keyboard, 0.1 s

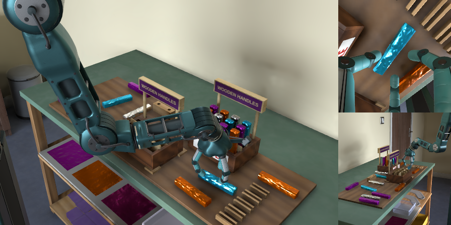R 157 764 840, 10 100 -1, -57 5 -82, 56, tips 0 -36 153, 32 18 153, -32 18 153. Base. Camera 834, 1 55 84, 100 -2 0

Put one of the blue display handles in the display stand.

> a6 w6 k5 q3 l3 x1
